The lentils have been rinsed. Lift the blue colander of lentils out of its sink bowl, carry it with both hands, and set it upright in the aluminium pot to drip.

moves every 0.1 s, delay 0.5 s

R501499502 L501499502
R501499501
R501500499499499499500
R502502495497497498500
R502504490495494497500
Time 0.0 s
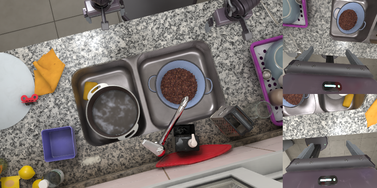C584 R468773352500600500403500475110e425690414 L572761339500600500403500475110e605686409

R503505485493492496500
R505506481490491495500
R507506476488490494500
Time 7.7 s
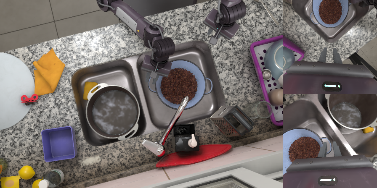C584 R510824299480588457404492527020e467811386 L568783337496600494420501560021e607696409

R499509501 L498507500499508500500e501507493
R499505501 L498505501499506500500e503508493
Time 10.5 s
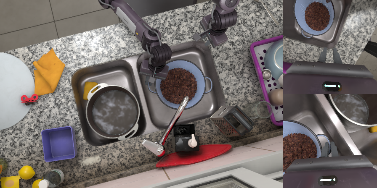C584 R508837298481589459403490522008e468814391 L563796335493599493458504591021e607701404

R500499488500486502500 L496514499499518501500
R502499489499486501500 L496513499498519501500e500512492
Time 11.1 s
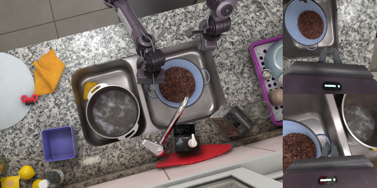C584 R507837290491589455401486493008e473815392 L560807334490599494498506600021e607707398

R506499491499486501500 L499508501499517501500
R506499491499486501500 L499505501499515501500
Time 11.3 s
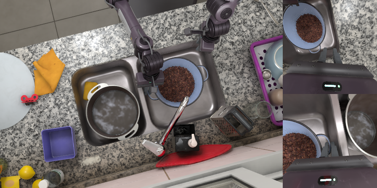C584 R508837287495589454402486483008e475815392 L559810334489599494513507599021e607709397

R506499492500486501500 L500503502499512500500e501508496
R507499494500488501500 L500502502499509500500
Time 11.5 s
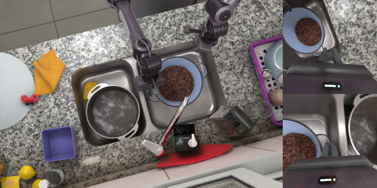C584 R508837285498589454405484473008e477815391 L558813334488599494526509596021e607711396

R507499495499490501500 L500501501499506500500
R505499496499491501500
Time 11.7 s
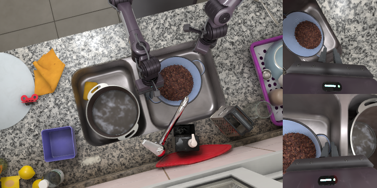C584 R510837282502588453408483463008e479814390 L558815333487599495540509591021e607713394

R504499498499492501500
R503499499500494501500
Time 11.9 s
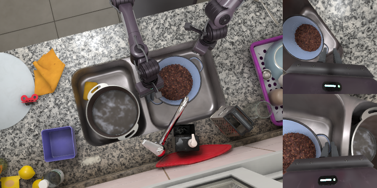C584 R511837280507588453413482454008e481813389 L558816333486599496550510586021e607714394

R503499499500495501500
hold
